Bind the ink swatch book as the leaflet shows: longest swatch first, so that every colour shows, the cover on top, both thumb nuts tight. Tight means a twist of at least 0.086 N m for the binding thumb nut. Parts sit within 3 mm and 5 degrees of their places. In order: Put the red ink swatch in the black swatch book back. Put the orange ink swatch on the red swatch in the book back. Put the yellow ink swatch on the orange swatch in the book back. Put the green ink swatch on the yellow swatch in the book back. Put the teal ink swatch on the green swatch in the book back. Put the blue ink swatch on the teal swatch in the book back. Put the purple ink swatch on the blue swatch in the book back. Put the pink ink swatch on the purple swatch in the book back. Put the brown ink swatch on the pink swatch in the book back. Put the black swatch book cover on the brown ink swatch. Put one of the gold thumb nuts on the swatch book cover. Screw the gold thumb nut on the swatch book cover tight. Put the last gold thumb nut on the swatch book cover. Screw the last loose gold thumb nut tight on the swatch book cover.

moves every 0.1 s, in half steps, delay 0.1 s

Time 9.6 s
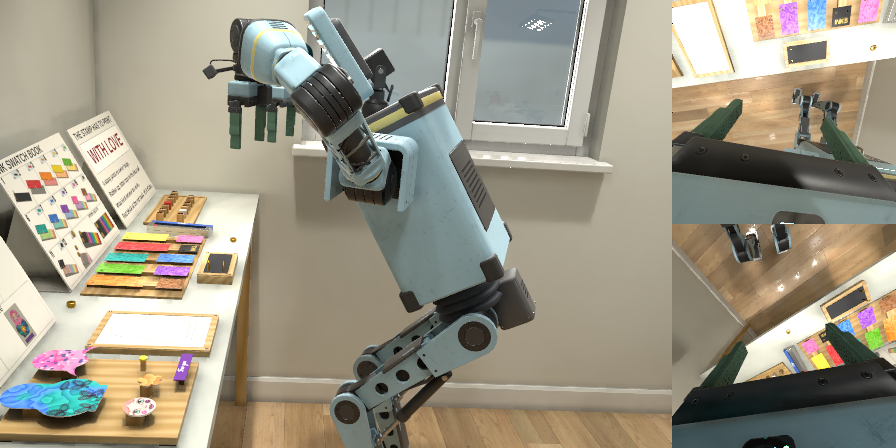C517 R468571673499600501470501405110e481551739 L454565605499600500530500595110e495532543

hold
B500501503
B500503510
B501506521
B501509532
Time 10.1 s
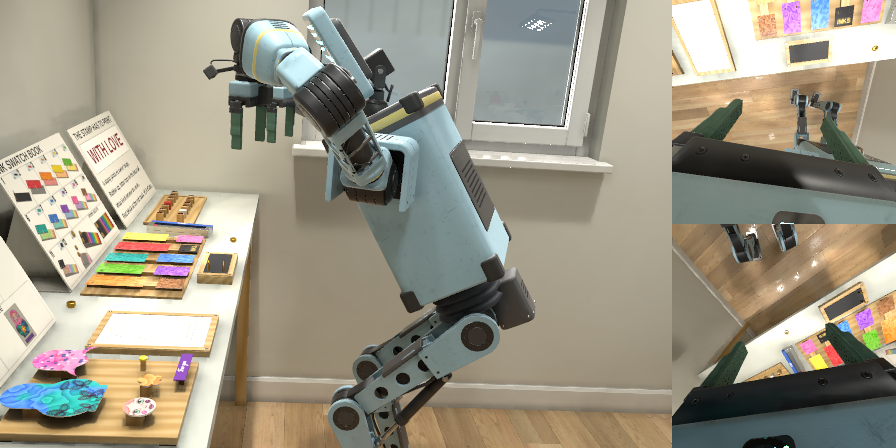C517 R467571669499600501473500404110e478551736 L455565601499600500527500596110e498532540

B501512542
B502514550
B502517558
B502519565
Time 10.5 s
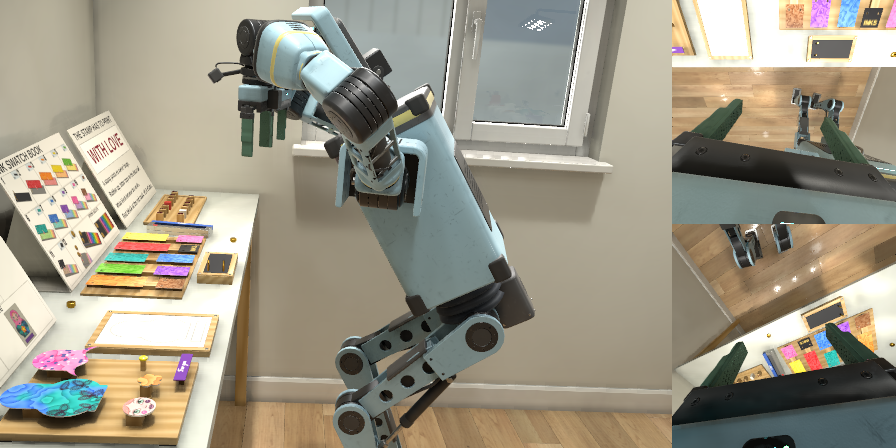C517 R464571650499600501487500401110e466551718 L463565581499600500513500599110e514532526

B501520571
B501521576
B501523579
B502523579
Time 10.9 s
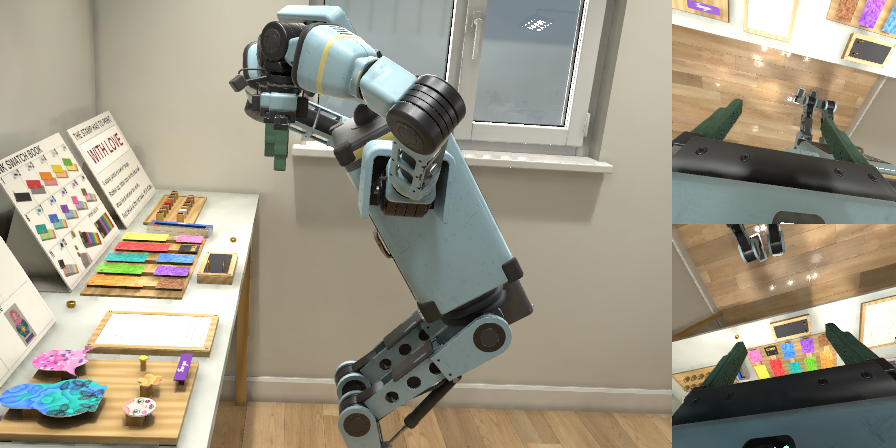C517 R466571621499600500509501400110e453551687 L480565553499600500491500600110e542532511

B502523580
B502523580
B501522577
B501521573
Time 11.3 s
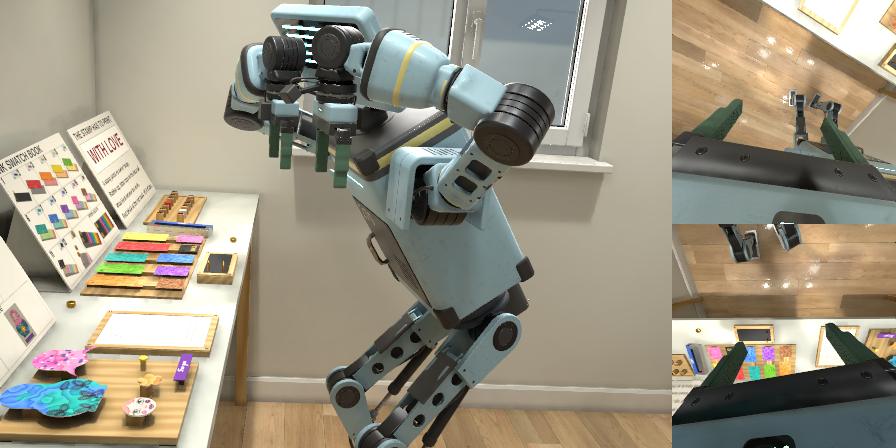C517 R475571591499600500533501405110e446551652 L504565528500600500468500595110e574532502

B501519567
B502517560
B502515552
B501512544
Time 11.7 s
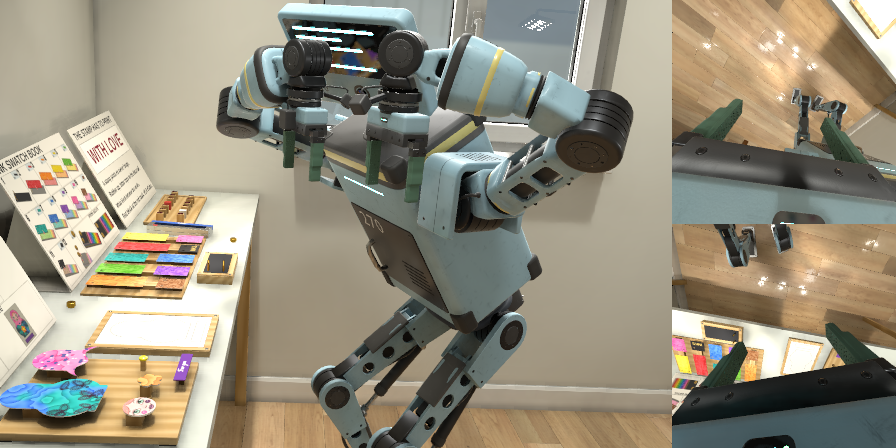C517 R486571569499600500549501413110e447551625 L527565513499600500451500587110e600532501

B501510535
B501507525
B501504514
hold
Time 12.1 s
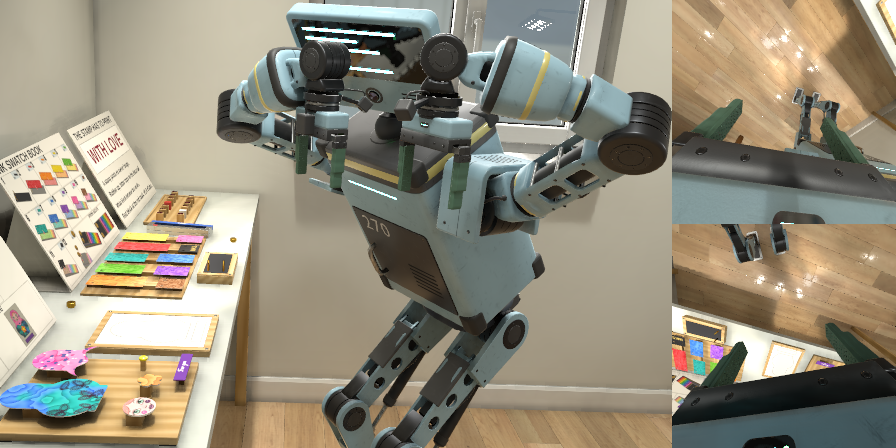C517 R493571561499600500556501417110e449551613 L538565508499600500444500583110e611532502

hold
hold
hold
hold
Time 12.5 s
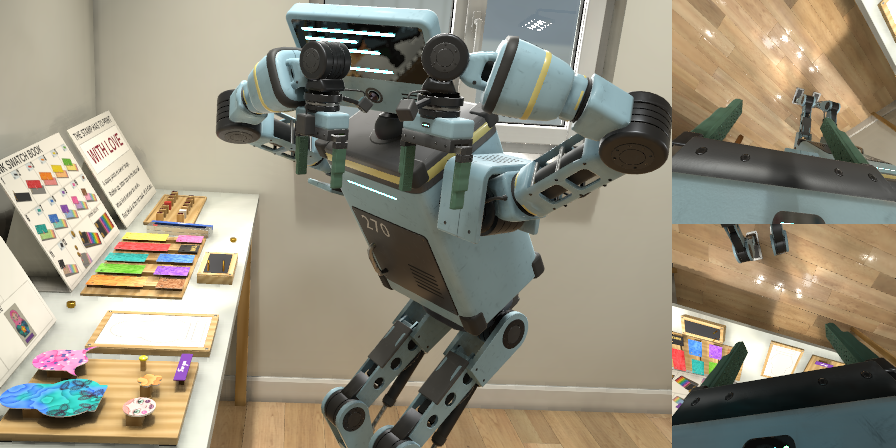C517 R493571561499600500556501417110e449551613 L537565508500600500444500583110e611532502

R486506511500510500496e485494522
R467512526500526500492e470482548
R439522547500550500500e455458591
R419530564500570500496e447460617
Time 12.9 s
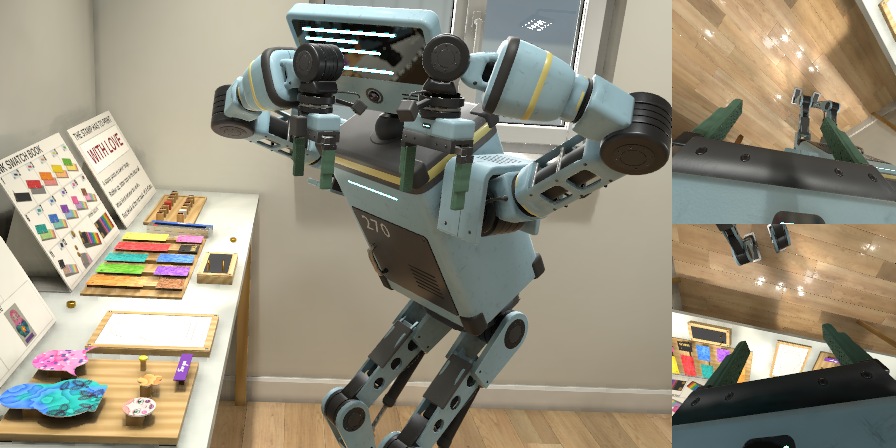C517 R486574566499600500539501408102e443547623 L537565508500600500444500583110e611532502

R407534575500582500500e446484621
R403536578500586498495
R401536579500588498500
R403536576500588500496
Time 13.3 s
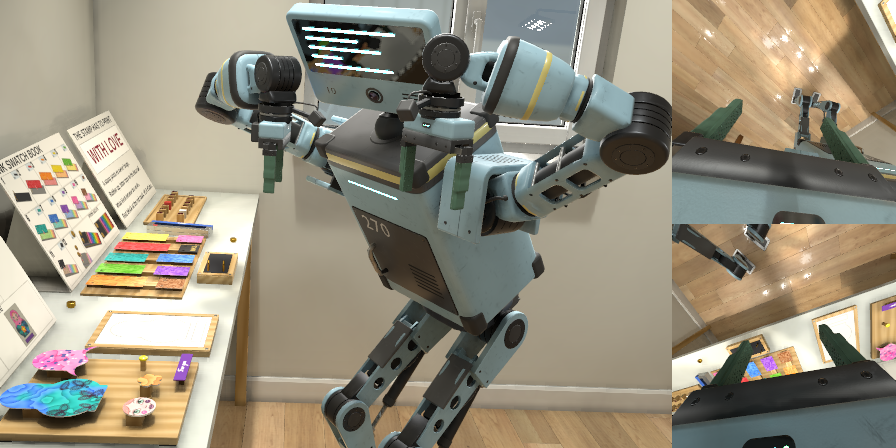C517 R465582583500600500477499403093e432547649 L537565508500600500444500583110e611532501

R403538578500586502500e478522608
R403538578500586500496e487522610
R403536578500586500500e494526604
R401536579500586500496e500530597
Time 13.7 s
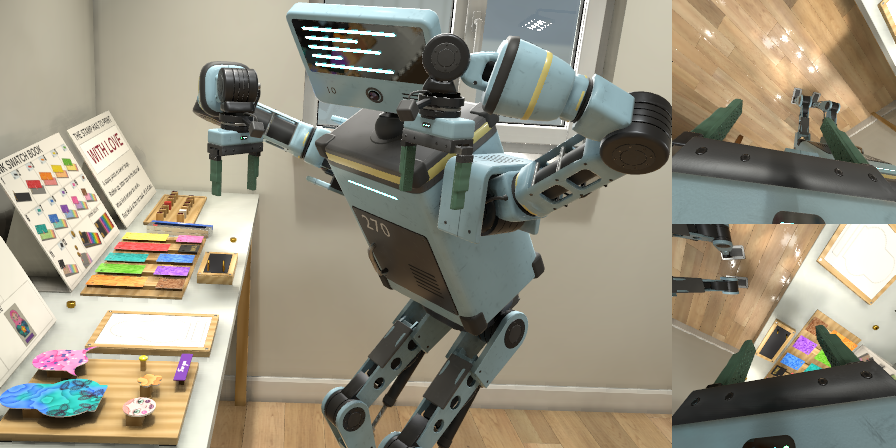C517 R444590599499600499423499437085e428553672 L537565508500600500444500583110e611532501

R401538579500586500500e505532593
R403538578500586500496e511528582
R403538578502586501500
R403536578500588502496
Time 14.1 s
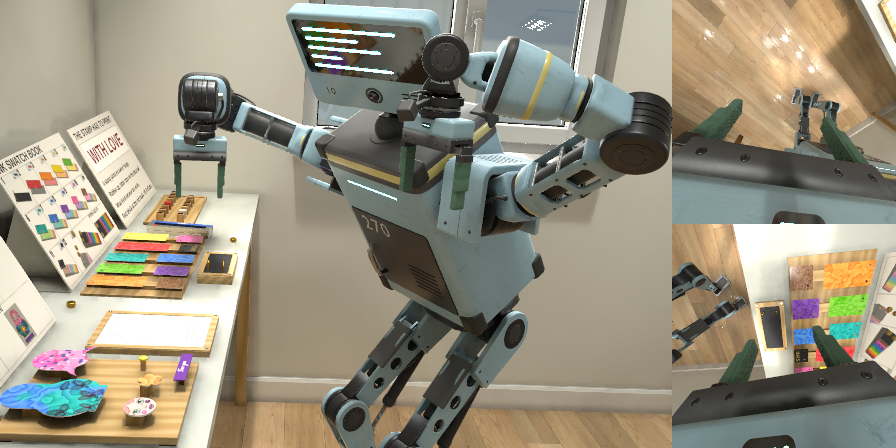C517 R423598616499600500400499496077e430559691 L537565508500600500444500583110e611532502

R403538578500588500500
R403538578500586500496
R403538578500586500500
R403540576500586502500e514516534
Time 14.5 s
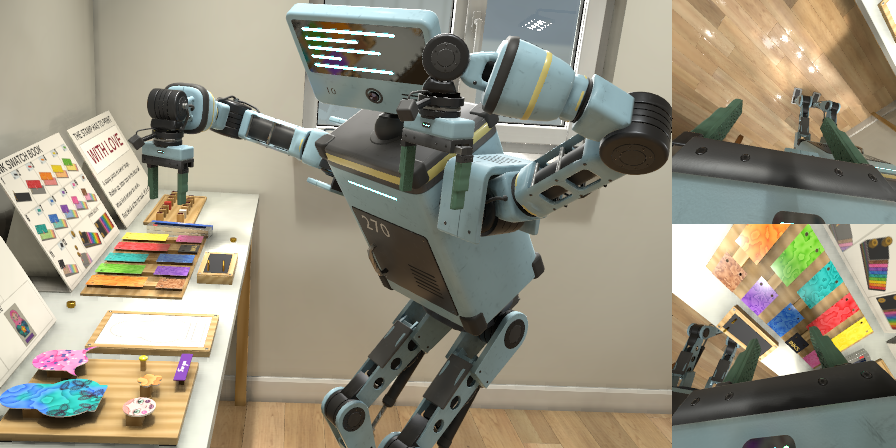C517 R402606632500600500419500558069e433566702 L537565508500600500444500583110e611532502

R407546575500586502500
R410554572500586502500
R422572561500584502500
R439582547500576502503
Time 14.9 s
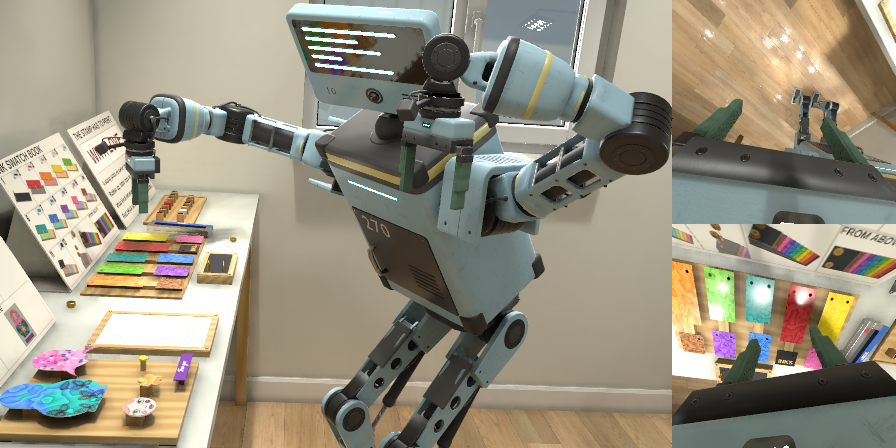C517 R383618647499600500470500595069e434570705 L537565508500600500444500583110e611532502

R465572527500550502500
R485552508499524502495
R498526499
hold
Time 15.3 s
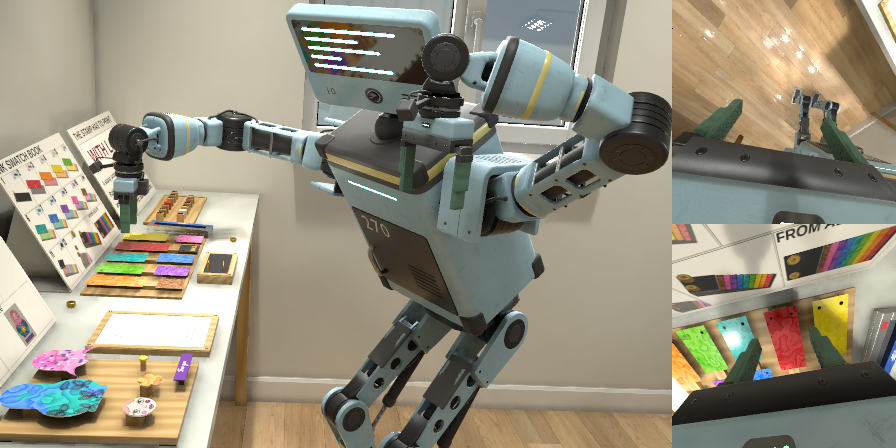C517 R379630651499600500495500600067e433574705 L537565508500600500444500583110e611532502

hold
hold
hold
R502510500
R504520499500500500503
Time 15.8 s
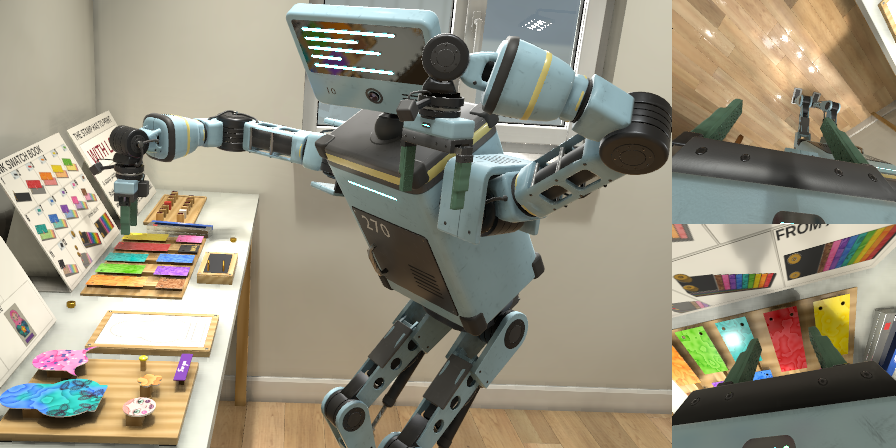C517 R379631651498600500494500600067e434575706 L537565508500600500444500583110e611532502

R506536499e500504502
R506548499500500500496e500504500
R504544499e500508500
R502532500
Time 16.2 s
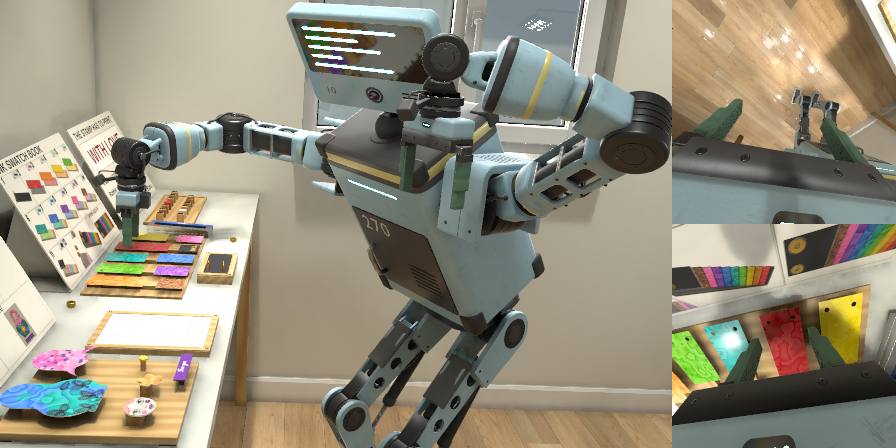C517 R380639651499600500494500600065e434576706 L537565508500600500444500583110e611532501

R500518500
R498508500500498500484
hold
hold
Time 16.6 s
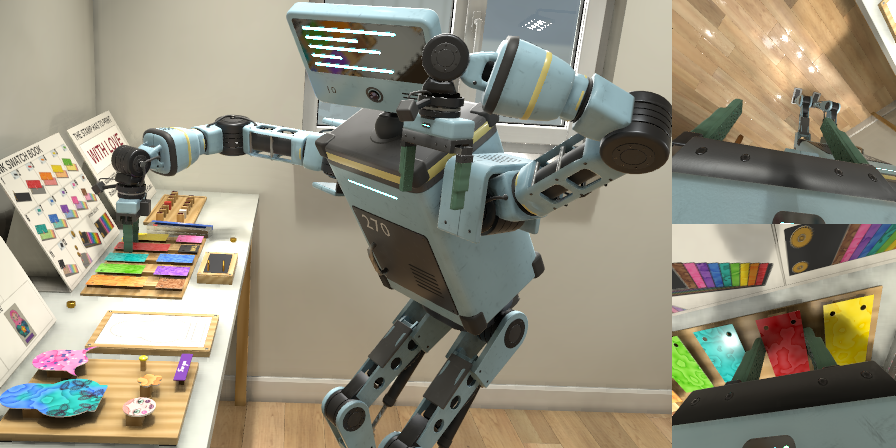C517 R380642651499600500493500600053e433577705 L537565508500600500444500583110e611532501

hold
R500498500
R502482500500498500500
R505460497500490500500
R527436483500466500500
R556426468502440500500
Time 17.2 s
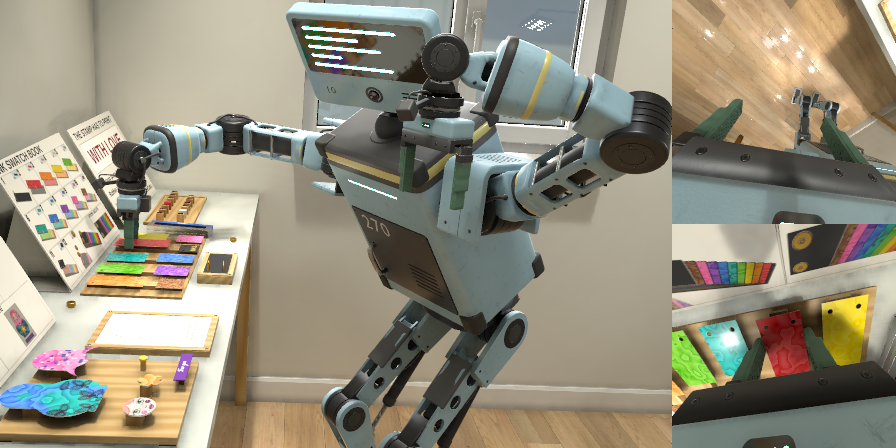C517 R381636650499600500487500599053e434575707 L537565508500600500444500583110e611532501

R585446451502424500500
R603478441501420498500
R613498437501420498500e501494498
R614502436500420498500e495492489
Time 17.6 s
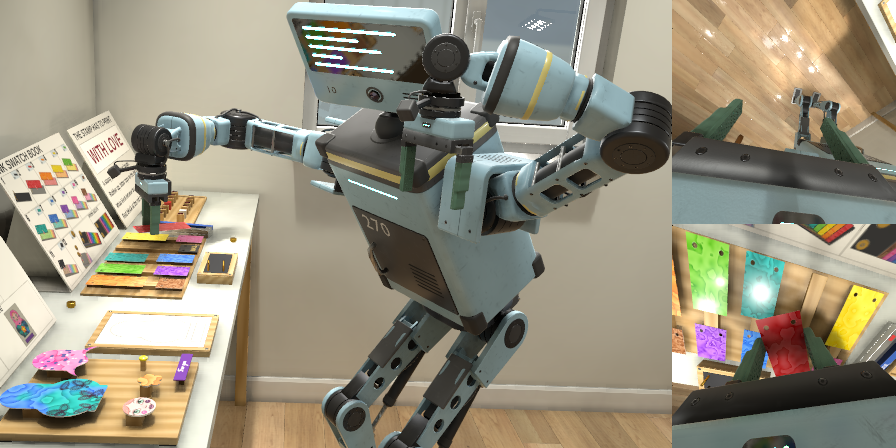C517 R400627640498600500437498578053e435573708 L537565508500600500444500583110e611532501

R616502436500420498500e489494480
R616502436501420498500e482494467
R612504435501422498500e477490456
R605508440500428498500e477490446
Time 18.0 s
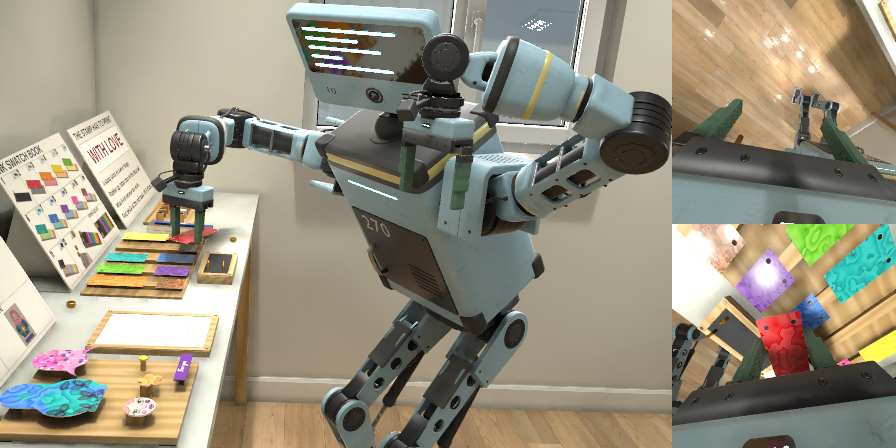C517 R424627627498600501404498529053e432571701 L537565508500600499444500583110e611532502

R578514457500446498500
R547518475500468498500
R520514487500486498500
hold
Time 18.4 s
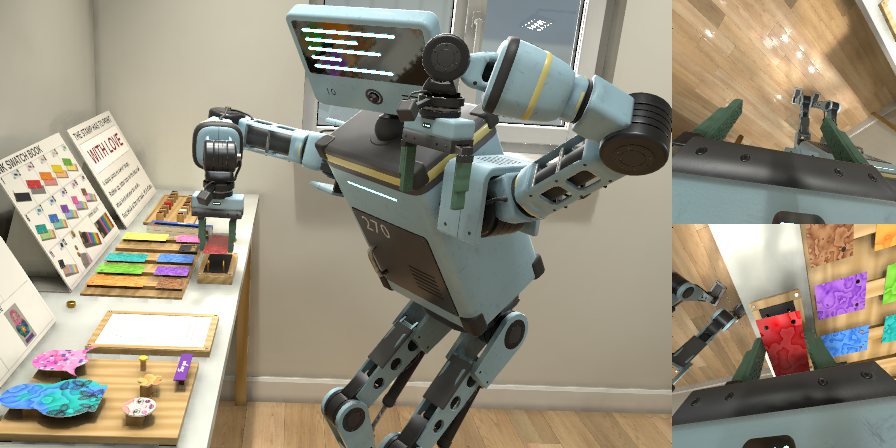C517 R439630619499600500400499495053e429571694 L537565508500600499444500583110e611532502

hold
R500500500
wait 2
R500502500
R498506500
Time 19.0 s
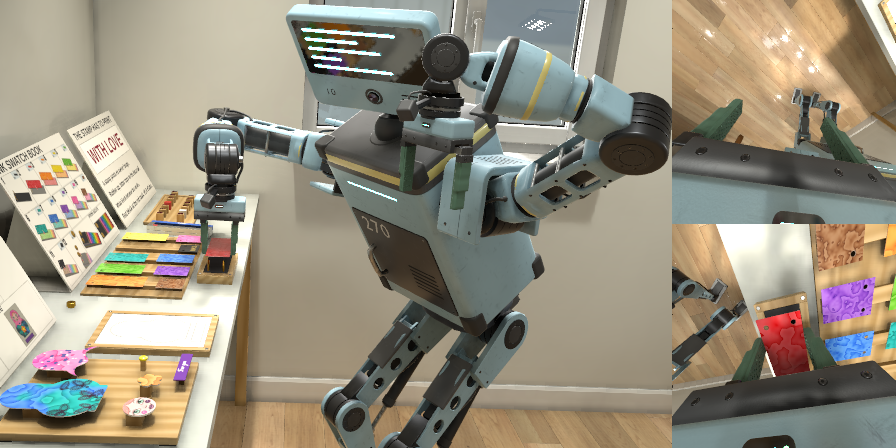C517 R439631618499600500400499494053e429571694 L537565508500600500444500583110e611532502

R496510501
R494512501
R496512501
R498510500
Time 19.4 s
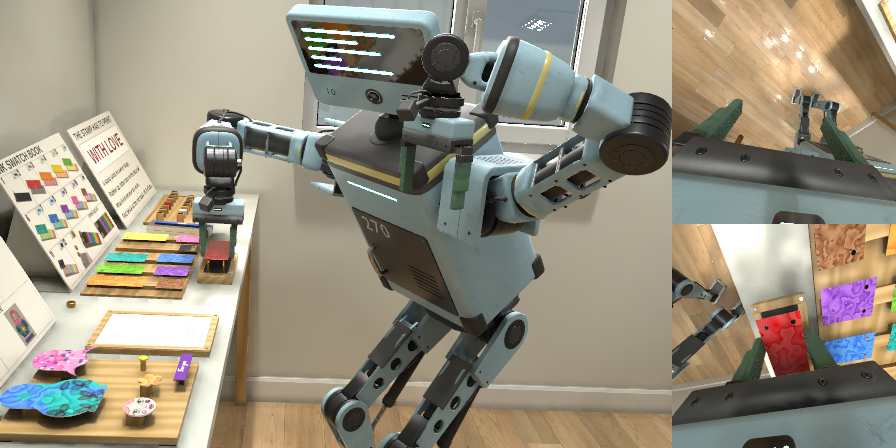C517 R438633619499600500400499494053e429572695 L537565508500600500444500583110e611532502

R500510500
R500510500
R500510500
R500510500
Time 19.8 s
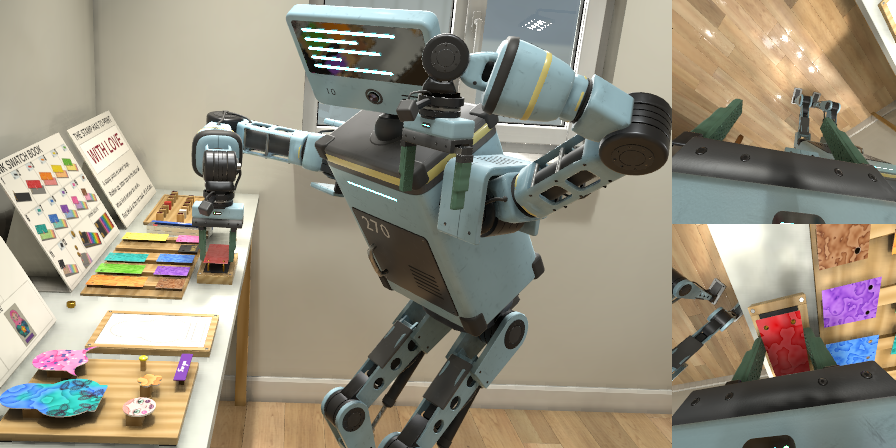C517 R438635619499600500400499494053e429573694 L537565508500600500444500583110e611532502

R500510500
R500510500
R500510500
R500510500
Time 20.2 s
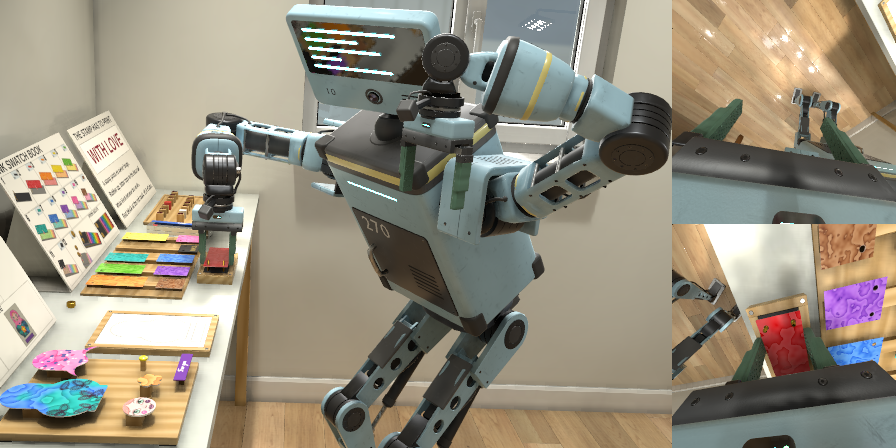C517 R438637619499600500400499494053e429574694 L537565508500600500444500583110e611532502

R500510500
R500510500
R500508500
hold
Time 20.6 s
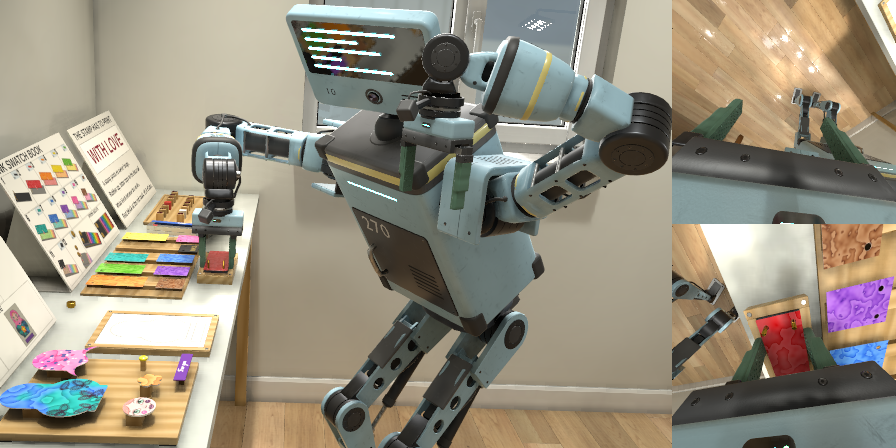C517 R438639619499600500400499494053e428575694 L537565508500600500444500583110e611532502

R500500500
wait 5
R500500500500500500515
R500500500500502500511
hold
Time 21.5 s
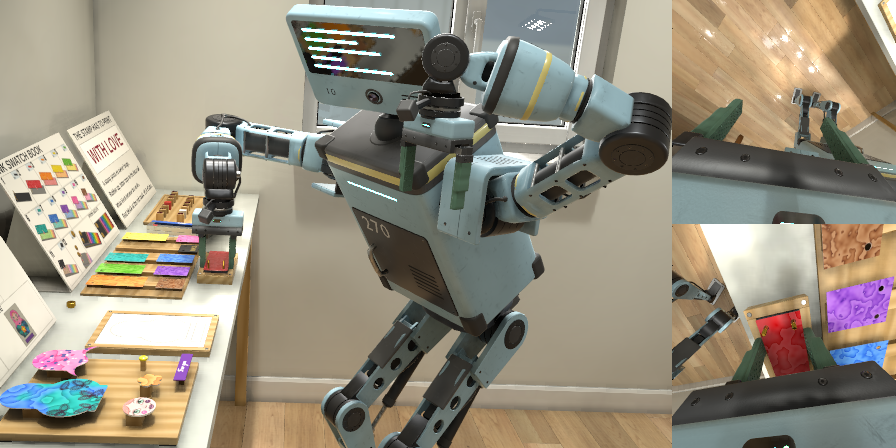C517 R438639619499600500400499494061e428575694 L537565508500600500444500583110e611532502

hold
R500494500
R500476500
R486462493500510500500
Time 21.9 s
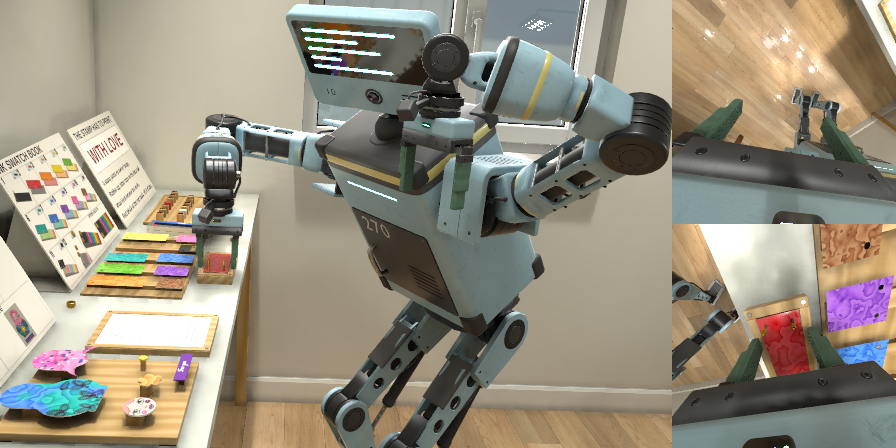C517 R438638619499600500400499495064e429574694 L537565508500600500444500583110e611532502

R454460478500536500500
R423468462500560500500
R405482454500576500500e486490456
R398494452500582500504e485492446
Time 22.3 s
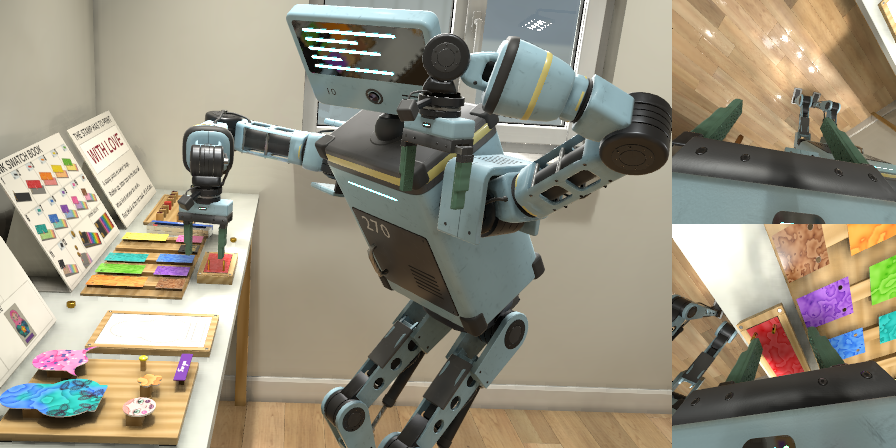C517 R426630613499600500403499526064e427572688 L537565508500600499444500583110e611532502

R396498450498582500500e486494440
R398500450498582500500e487494435
R396500450500582502500
R398502450500582502503
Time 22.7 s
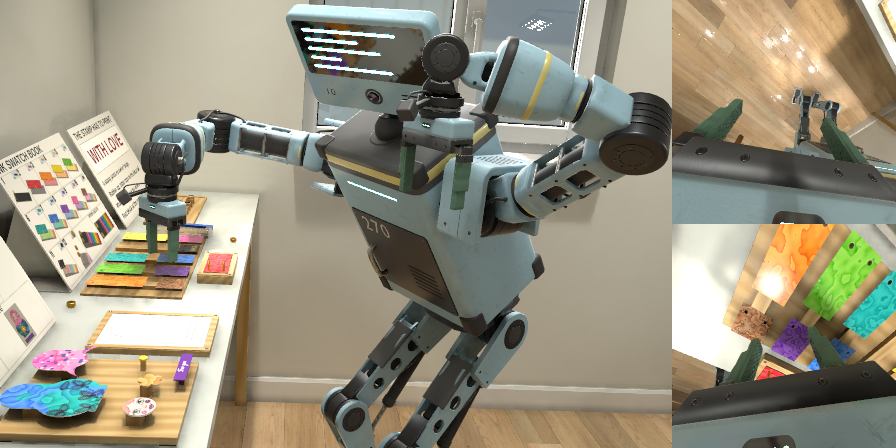C517 R404630602500600500437500577064e424571674 L537565508500600499444500583110e611532502

R403514453498580500500
R417526460499570502500
R447534475500550502500
R477532489500528502500
